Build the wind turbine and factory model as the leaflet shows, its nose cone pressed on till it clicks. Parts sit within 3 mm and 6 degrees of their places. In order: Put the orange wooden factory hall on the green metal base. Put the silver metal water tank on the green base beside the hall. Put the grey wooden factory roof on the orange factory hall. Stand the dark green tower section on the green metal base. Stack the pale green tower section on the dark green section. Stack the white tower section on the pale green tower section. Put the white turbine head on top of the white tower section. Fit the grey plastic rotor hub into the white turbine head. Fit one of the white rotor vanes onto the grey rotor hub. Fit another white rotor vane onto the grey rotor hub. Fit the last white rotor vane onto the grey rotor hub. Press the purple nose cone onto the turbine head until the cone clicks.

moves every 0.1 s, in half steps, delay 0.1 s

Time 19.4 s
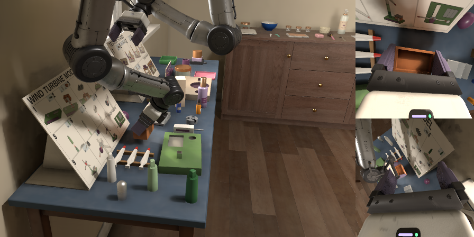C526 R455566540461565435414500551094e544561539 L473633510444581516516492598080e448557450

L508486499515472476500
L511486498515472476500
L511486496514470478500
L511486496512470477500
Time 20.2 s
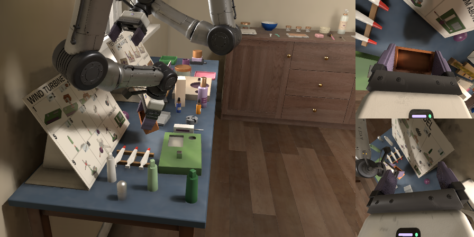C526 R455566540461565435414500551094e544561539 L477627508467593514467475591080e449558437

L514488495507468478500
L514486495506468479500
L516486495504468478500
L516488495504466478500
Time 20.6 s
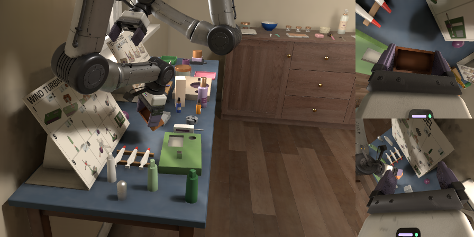C526 R455566540461565435414500551094e544561539 L480624507479597512444478580080e451559433

L514488495503466480500
L516488495502466481500
L516488495502466481500
L516490495500466480500
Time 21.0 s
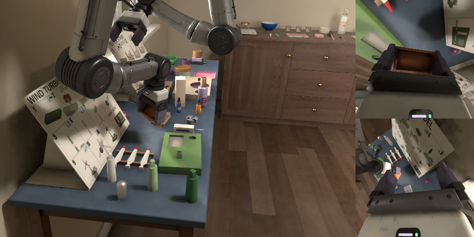C526 R455566540461565435414500551094e544561539 L484622506491599510423487563080e455560428

L516490495500466480500
L519490494497466480500
L519490492496466482500
L518490493496464482500
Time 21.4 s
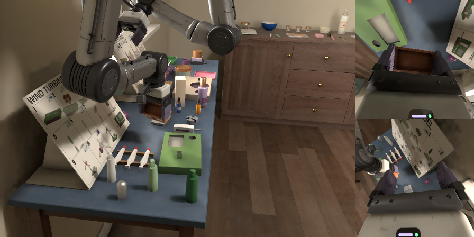C526 R455566540461565435414500551094e544561539 L487620505503600508409500542080e460561424

L518492493494464481500
L518494493493466482500
L518494493492466484500
L519494494490466483500
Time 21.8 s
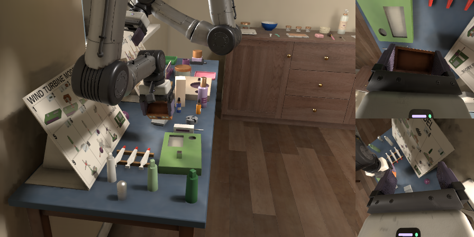C526 R455566540461565435414500551094e544561539 L491618504514599506402513517080e466562422

L519496494490466483500
L519496494489466484500e525502494
L520498493488466483500e525502494
L518498493486466485500e526502495
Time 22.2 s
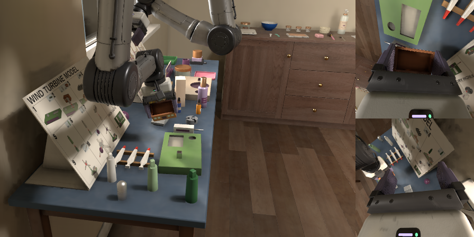C526 R455566540461565435414501551094e544561539 L495617502525597503404525491080e472562420

L518500493486466485500
L518502493485466486500
L518502493485466486500
L518502493484466488500
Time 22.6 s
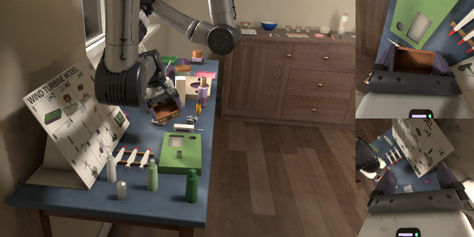C526 R455566540461565435414500551094e544561539 L498618501535594501412533465080e478562419

L518504493482468487500
L518506493482468487500
L516506495481468488500
L516506495481466488500
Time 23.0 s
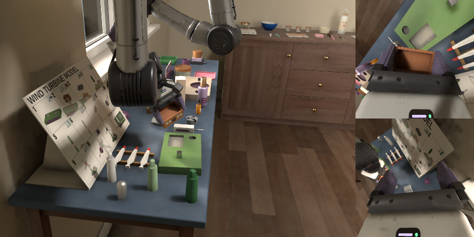C526 R455566540461565435414500551094e544561539 L502619499544590499427535441080e485562420

L515506496481468488500
L514506495480468490500
L514508495480468490500
L512508494480470490500
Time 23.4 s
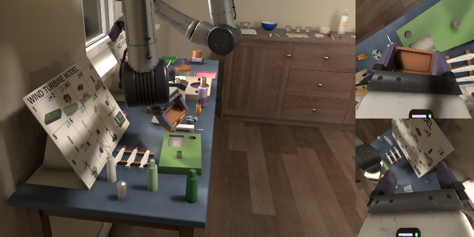C526 R455566540461565435414500551094e544561539 L505620498551586497446530421080e491562420

L508504496488480493500
hold
hold
L500500500
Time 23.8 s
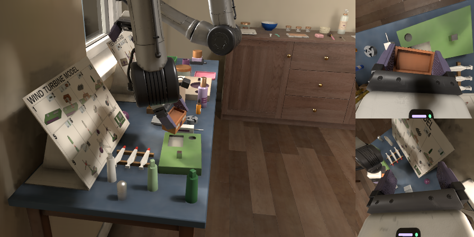C526 R455566540461565435414500551094e544561539 L507621498555584498457526414080e494561421

L500502500498498499500
L504504498490488497500
L507508498482476494500
L510510497479470492500
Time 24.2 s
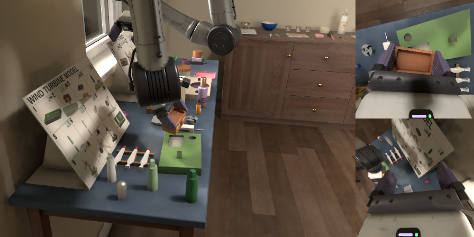C526 R455566540461565435414500551094e544561539 L507622498557582497465521409080e496561422

L507512498477468490500
L506512499477468490500
L503512500478470493500
L500510500482476494500
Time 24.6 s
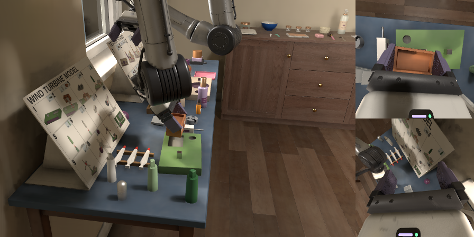C526 R455566540461565435414500551094e544561539 L509624497563578497488506401080e500561424

L500510500486480495500
L501512498491488498500
L501512498
L499512502
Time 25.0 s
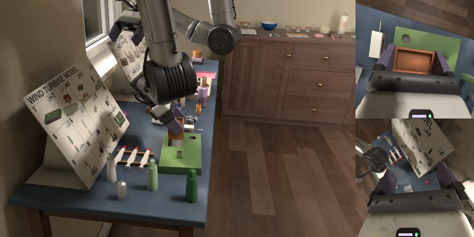C526 R455566540461565435414500551094e544561539 L509627497564576498497500400080e502561426

L499510502
L500508500
hold
hold
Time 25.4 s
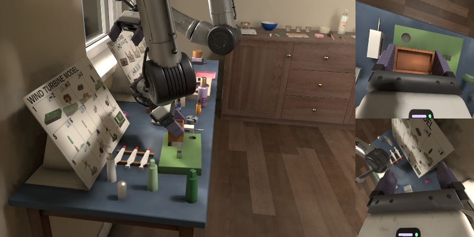C526 R455566540461565435414500551094e544561539 L509628497564577498497500400080e501561426

hold
L500506500
L500510500
L500512500
L500512500
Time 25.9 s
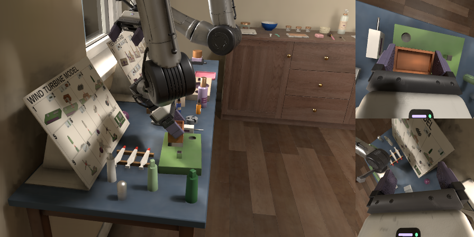C526 R455566540461565435414500551094e544561539 L509630497564576498497500400080e501561427

L500512500
L500510500499502502500
L500510500
L500510500
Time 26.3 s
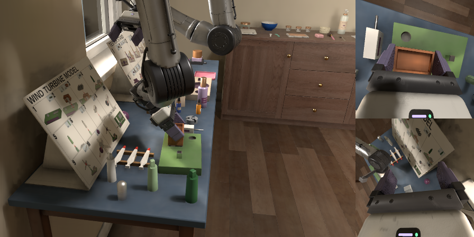C526 R455566540461565435414500551094e544561539 L509632497564577497496499400080e500561428

L500510500
L500510500
L500508500
L500508500
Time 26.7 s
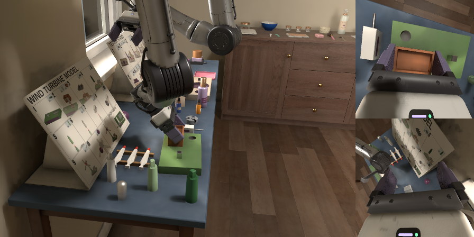C526 R455566540461565435414500551094e544561539 L509634497564577497496499400080e500561429

hold
hold
hold
L500502500500498500514
hold
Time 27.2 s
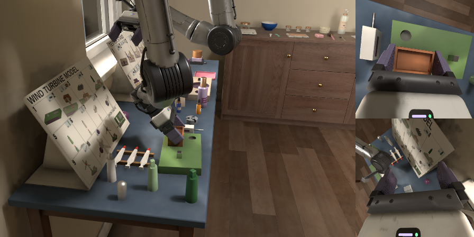C526 R455566540461565435414500551094e544561539 L509635497564577497496500400080e500561429

hold
hold
hold
hold
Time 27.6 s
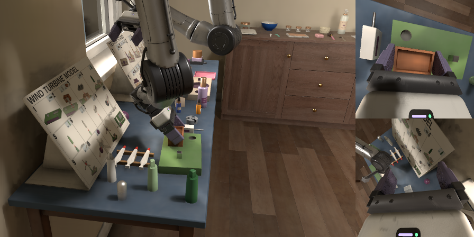C526 R455566540461565435414500551094e544561539 L509635497564577498497500400091e500561429

hold
hold
L500476500
L498452496500504500500
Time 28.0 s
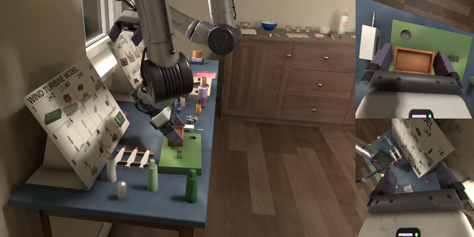C526 R455566540461565435414500551094e544561539 L509633497564577498497500400094e500561428

L493442482500516500500
L485446466502528501460
L477454450502536501460
L473464440502540501460
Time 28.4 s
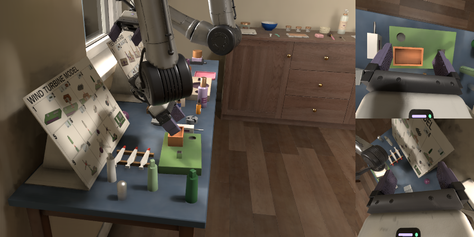C526 R455566540461565435414500551094e544561539 L506622491562577488480501402089e498561422

L469472434502542501460
L467476433502542501464
L466480432500540500500e449496457
L465482434500540500500
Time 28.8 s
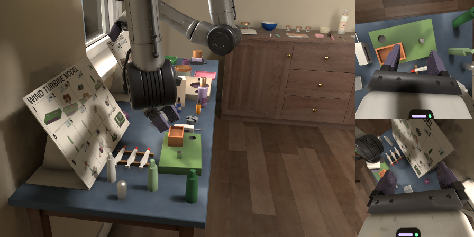C526 R455566540461565435414500551094e544561539 L499617478555578472453502412054e489560413

L464486431502540501500
L466488432502540501500
L466492432502540501500
L465496434500540500500
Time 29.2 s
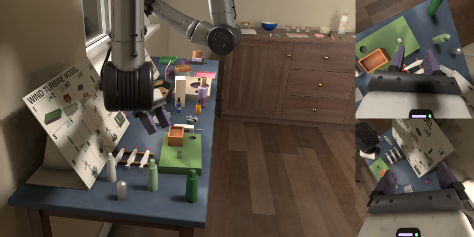C526 R455566540461565435414500551094e544561539 L492614464544579458430502429044e480558404

L463500433500540500500
L463502433500540503500
L463506433502542501500
L465510434502540501500
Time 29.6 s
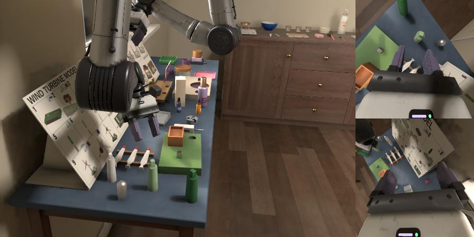C526 R455566540461565435414500551094e544561539 L484615449530580448412502453044e471554395

L463514435502540501500
L465516436502540501500
L465518436502540501500
L464522438502540501500
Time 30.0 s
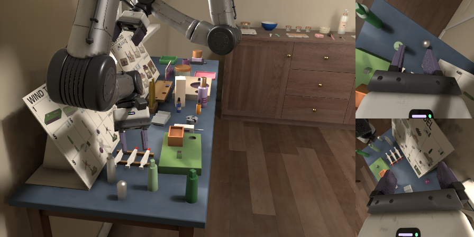C526 R455566540461565435414500551094e544561539 L477618436513581443402502480044e463549387

L466528442502538501500
L470532450502536501500
L479532464502530501500
L487530480502524501500
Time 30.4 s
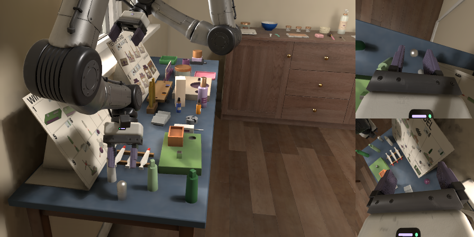C526 R455566540461565435414500551094e544561539 L471624426497582442400501506044e458545383

L495518494
hold
hold
L500516500
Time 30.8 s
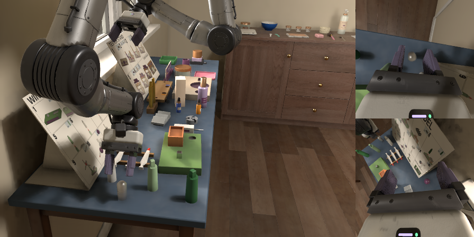C526 R455566540461565435414500551094e544561539 L470627425494582443401501511044e458545383

L500532500
L502548501
L501552498
L502548501
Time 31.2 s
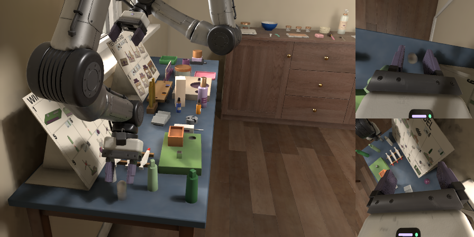C526 R455566540461565435414500551094e544561539 L470635425494582443401501511044e459548387

L500536500502500501500
L500520500
hold
hold
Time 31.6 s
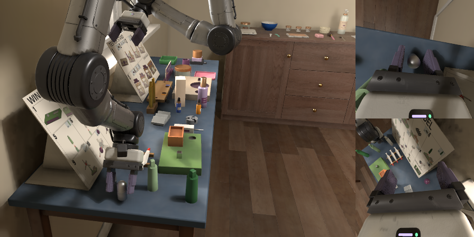C526 R455566540461565435414500551094e544561539 L470640424494582443401500511044e461550389

hold
L500500500500500500470
hold
hold
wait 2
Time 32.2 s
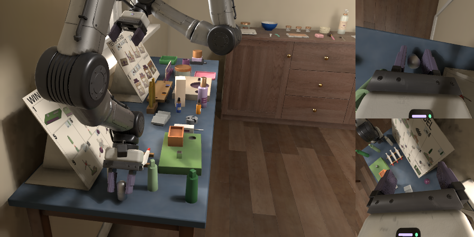C526 R455566540461565435414500551094e544561539 L470640424494582443401500511027e461550389

hold
L500488503500500500490e491496498
L502468504503500500490
L503456510507492500500
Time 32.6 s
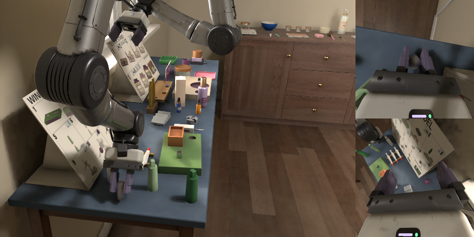C526 R455566540461565435414500551094e545560539 L470639425494582444401500511025e459548388

L508454516514482501500
L514456531522474501500
L521458543524470501500
L525462551526470499500
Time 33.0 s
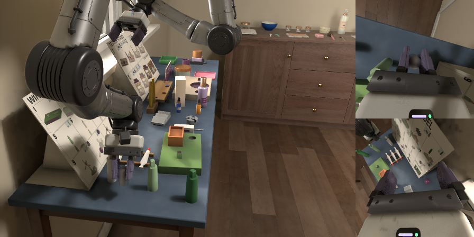C526 R455566540461565435414500551094e545560539 L472629430500588453400499497025e460545382

L528462556525470496500
L531462558524468495500
L535460561522468494500
L541462563519468492500
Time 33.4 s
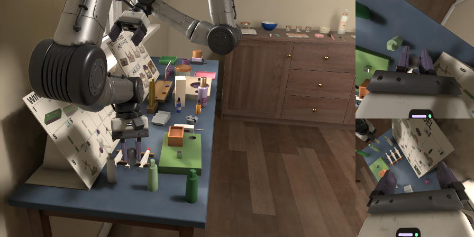C526 R455566540461565435414500551094e545560539 L478621441511595471403504475025e464544380

L547464565518468489500
L553468569515468486500e530518517
L558474573512466484500e532524527
L560480580509466482500
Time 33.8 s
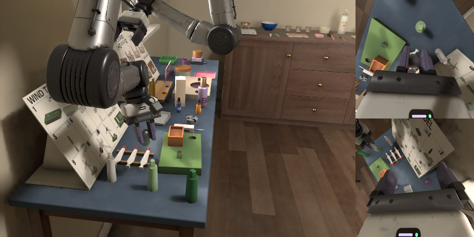C526 R455566540461565435414501551094e544561539 L488614455524596486412515454025e470548384

L563484582506466482500
L563490582503466482500
L561498583498466483500
L557502580493466482500
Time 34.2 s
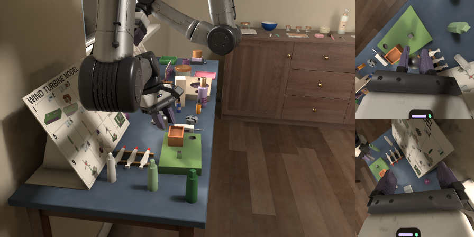C526 R455566540461565435414500551094e544561539 L501611472539592497429528435025e482555395

L554504578490466483500
L552506574488466486500
L549510571487466488500
L545512566484466488500
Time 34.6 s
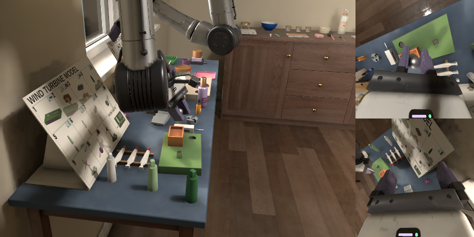C526 R455566540461565435414500551094e544561539 L513612488549587501451528418025e494559409

L542516561483468490500
L535524551480468493500
L529534539478470493500
L516540525476470495500
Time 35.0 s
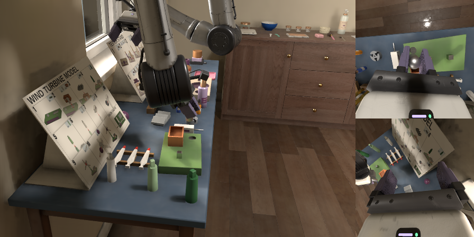C526 R455566540461565435414500551094e544561539 L521617500555584501473519405025e503560421

L509540514475472496500
L505538506478474499500
L503530502483480500500
L500522500488486499500
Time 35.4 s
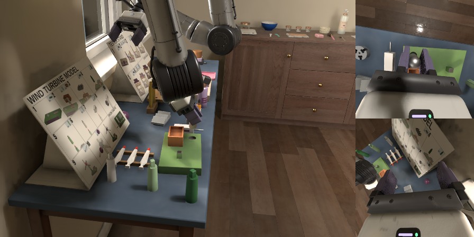C526 R455566540461565435414500551094e544561539 L523625503557582499493503400025e507559427

L499518502
L499514502
L500512500
L500508500
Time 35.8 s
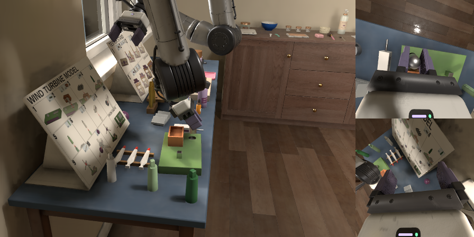C526 R455566540461565435414500551094e544561539 L523628503557582498497500400025e507559429

L500506500
hold
hold
hold
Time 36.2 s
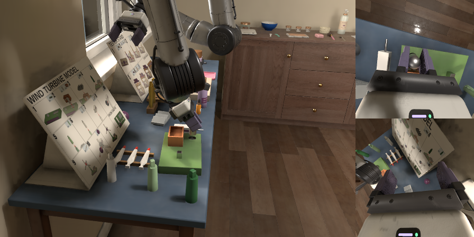C526 R455566540461565435414500551094e544561539 L523629503557582498497500400025e507559429

L500508500
L501518498
L500518500
L500512500
L500510500
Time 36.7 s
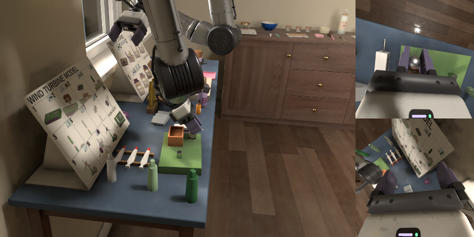C526 R455566540461565435414500551094e544561539 L523632503557582498497500400025e506560430

L500510500
L500510500
L500512500
L500512500
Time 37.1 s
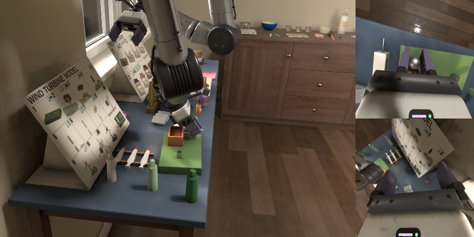C526 R455566540461565435414500551094e544561539 L523635503557582498497500400025e506560431

L500510500
L500506500
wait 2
L500504500502500501515
L500502500
